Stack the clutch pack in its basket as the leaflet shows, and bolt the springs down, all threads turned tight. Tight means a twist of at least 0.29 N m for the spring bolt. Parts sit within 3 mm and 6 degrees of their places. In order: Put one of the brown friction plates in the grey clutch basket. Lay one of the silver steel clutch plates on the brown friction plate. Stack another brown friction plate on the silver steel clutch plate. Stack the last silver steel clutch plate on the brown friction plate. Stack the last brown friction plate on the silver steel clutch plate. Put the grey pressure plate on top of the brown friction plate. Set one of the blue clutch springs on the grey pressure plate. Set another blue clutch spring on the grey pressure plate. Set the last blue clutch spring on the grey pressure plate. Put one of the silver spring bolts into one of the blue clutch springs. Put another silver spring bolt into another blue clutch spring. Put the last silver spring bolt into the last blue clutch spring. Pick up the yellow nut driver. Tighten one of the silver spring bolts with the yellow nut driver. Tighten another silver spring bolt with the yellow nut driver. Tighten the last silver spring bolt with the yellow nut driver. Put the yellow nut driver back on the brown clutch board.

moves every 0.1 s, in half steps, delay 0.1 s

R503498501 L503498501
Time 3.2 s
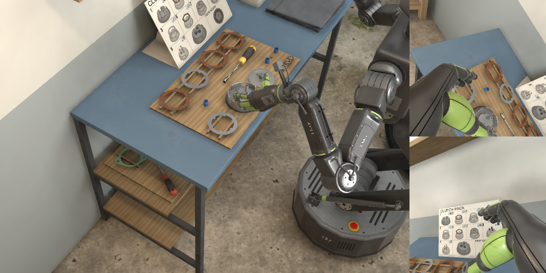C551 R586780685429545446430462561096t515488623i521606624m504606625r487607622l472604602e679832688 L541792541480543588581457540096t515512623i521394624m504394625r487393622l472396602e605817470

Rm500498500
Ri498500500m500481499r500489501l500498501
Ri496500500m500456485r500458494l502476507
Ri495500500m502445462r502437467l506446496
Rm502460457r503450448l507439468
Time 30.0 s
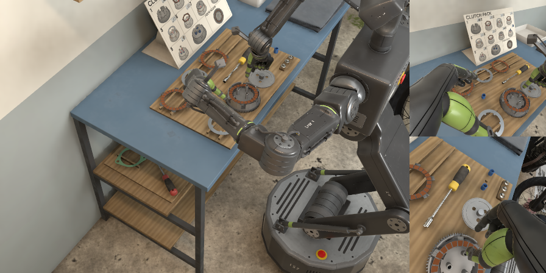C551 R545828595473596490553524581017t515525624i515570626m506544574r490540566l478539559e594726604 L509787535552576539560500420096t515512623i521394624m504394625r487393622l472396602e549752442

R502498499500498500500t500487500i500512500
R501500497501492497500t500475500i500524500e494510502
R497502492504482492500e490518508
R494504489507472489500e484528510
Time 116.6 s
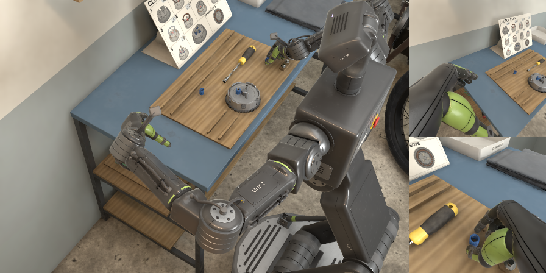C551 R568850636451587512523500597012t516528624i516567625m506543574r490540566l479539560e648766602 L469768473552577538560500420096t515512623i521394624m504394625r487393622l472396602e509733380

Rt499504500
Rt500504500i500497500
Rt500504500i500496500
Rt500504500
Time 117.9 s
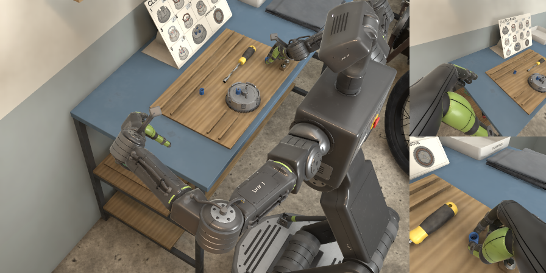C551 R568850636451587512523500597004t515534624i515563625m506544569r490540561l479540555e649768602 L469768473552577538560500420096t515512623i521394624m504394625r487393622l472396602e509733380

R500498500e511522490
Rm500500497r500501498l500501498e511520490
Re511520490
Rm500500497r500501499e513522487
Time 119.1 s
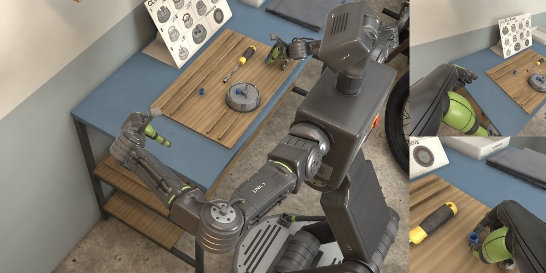C551 R568850636451587511523500597005t515534624i516562625m507545562r490543556l478541551e657785591 L469768473552577539560500420096t515512623i521394624m504394625r487393622l472396602e509733380

Re505556458
Re498562452
R503498501e493564449
Re488562447
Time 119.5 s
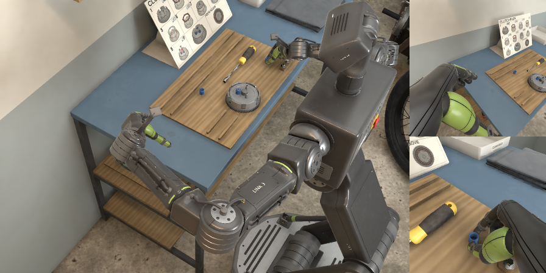C551 R568850636451587511523500597005t515534624i516562625m507545562r490543556l478541551e658800580 L469768473552577539560500420096t515512623i521394624m504394625r487393622l472396602e509733380

Re481562445
Re474560443
Re468558443
R501498502e462554443
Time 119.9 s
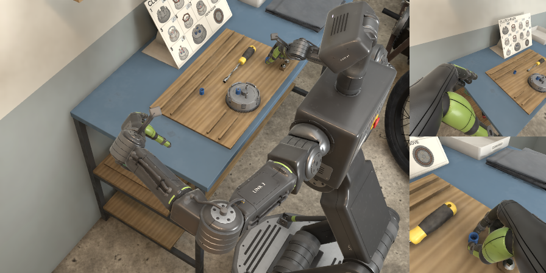C551 R568850636451587511522500597005t515533624i516562625m507545562r490543556l478541551e653813568 L469768473552577539560500420096t515512623i521394624m504394625r487393622l472396602e509733380

R503498501502502499500e455550443
R503498501e451546443
R501496502e460532459
R501494502e482512483
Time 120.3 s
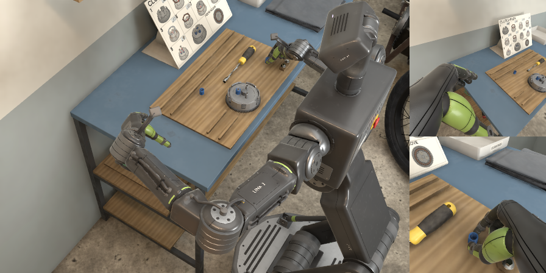C551 R568850636452587511523500597005t515533624i516562625m507545562r490543556l478541551e644822557 L469768473552577539560500420096t515512623i521394624m504394625r487393622l472396602e509733380

R503482501e496500501
R503472501
R502454499
R501436497t500505499
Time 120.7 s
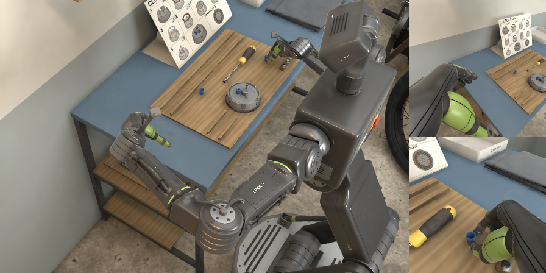C551 R568847636452587512523500597000t516538623i516559624m507545562r490543556l478541551e643822557 L469768473552577539560500420096t515512623i521394624m504394625r487393622l472396602e509733380

R498432488500502500500
R491440474500504500500t499497502i499502502m500499512r500497510l501498509
R483456451498510501500t499498502e480508496
R476476430498514501500t500499502i500500502
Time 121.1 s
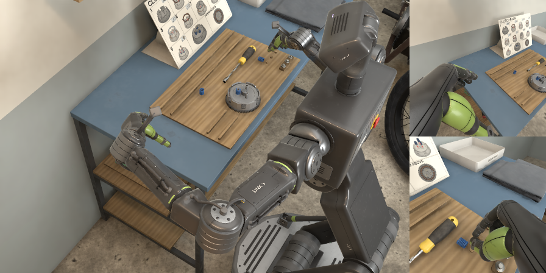C551 R567834633452587513525499597000t515541623i516557624m507544565r490542558l479541553e641822560 L469768473552577538560500420096t515512623i521394624m504394625r487393622l472396602e509733380

R468488414500516500500t500503501i500496501
R472494425500516500500t500504500i501495500
R487498462t500502499i501494499
Rt500506498i501493498m500500499r500500499l500500499
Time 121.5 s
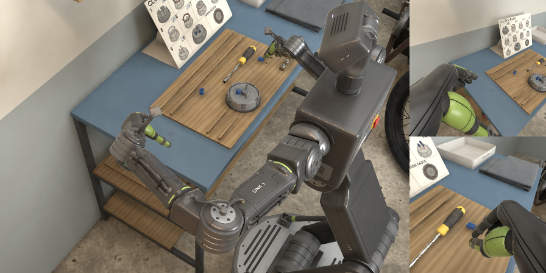C551 R561830616454587518536500593000t515542625i516555626m507544574r490540566l479539560e633826552 L469768472552576539560500420096t515512623i521394624m504394625r487393622l472396602e509733380

Rt501510497i502490497m500500497r500500497l500500497
Rt501505498i501496498
R502498499i501496498m500500497r500500497l500500497
Rt500505499i500495498m500500497r500501497l500500498
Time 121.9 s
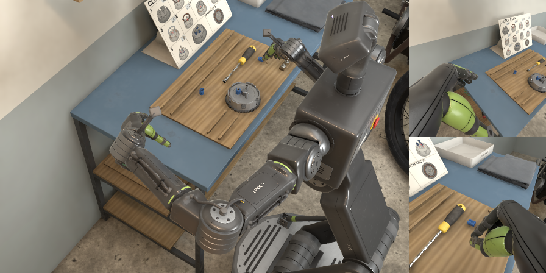C551 R561830616454587518536500593000t515543624i517553626m507544572r490540563l479539557e633826552 L469768473552577538560500420096t515512623i521394624m504394625r487393622l472396602e509733380

Rt500504499i500496499m500500497l500501498
hold
R502500506499500496500t500500499i500498499m499500500r500501500
R501502510495502491500t500491500i499507500m500500503r500500502l500500502
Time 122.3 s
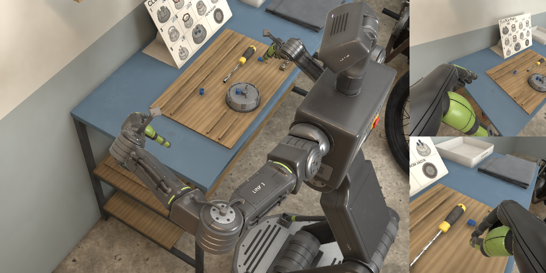C551 R561830616454587518536500593000t515543624i516554626m507544568r490541561l478540555e633826553 L469768473552576539560500420096t515512623i521394624m504394625r487393622l472396602e509733380

R500504519491502480500t500483500i499514500m500500505r500498503
R497506528486502471500t500483500i499515500m500500505r500498504
R497506535485504467500m500500502r500499503l500500502
R497508535484504465500m500500501
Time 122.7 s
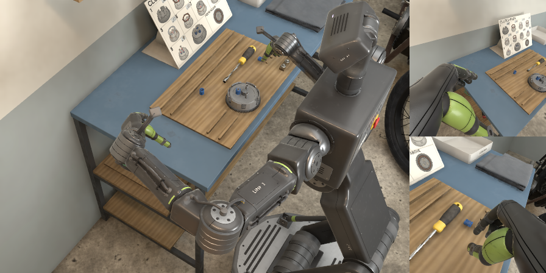C551 R561832621469595512538501592014t515526624i515567625m506544574r490539564l478540557e624824563 L469768473552577539560500420096t515512623i521394624m504394625r487393622l472396602e509733380

R496508533484504465500r500501501
R496508533484504465500r500501501l501499501
R499508534484504465500l501499501
R497508535484504465500
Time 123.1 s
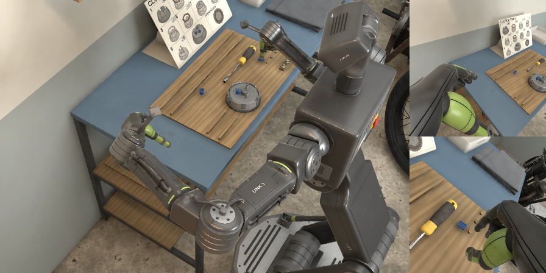C551 R561834628495600500541502591018t515524624i515570625m506544574r490540566l479540559e612818573 L469768473552577539560500420096t515512623i521394624m504394625r487393622l472396602e509733380

R496512533486504467500t500501500e438472523
R496514531486504467500e428478506
R496520525484504465500e430476505
R495524523484502465500e439468514
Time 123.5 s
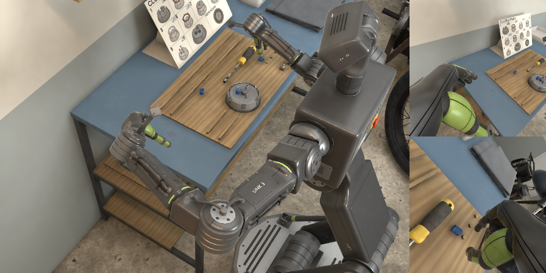C551 R561837634521597488545501589017t515524624i515570625m506544574r490540566l479539559e598812577 L469768473552577539560500420096t515512623i521394624m504394625r487393622l472396602e509733379

R497526522486502467500
R496526520487504468500
R498522513490502476500
R501514508493502486500
